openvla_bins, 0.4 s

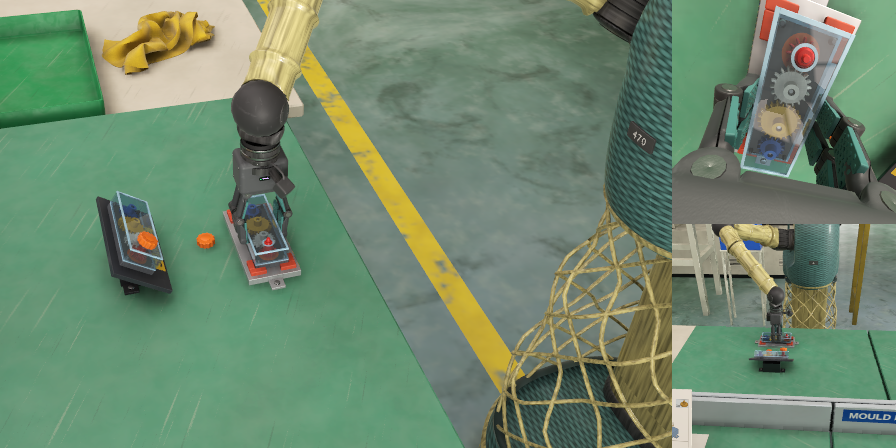R -129 1 1441, -6 77 63, -94 17 -28, 56. Base. Camera 961, 4 -78 -63

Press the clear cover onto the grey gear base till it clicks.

127 130 130 128 128 128 89 128 128 128
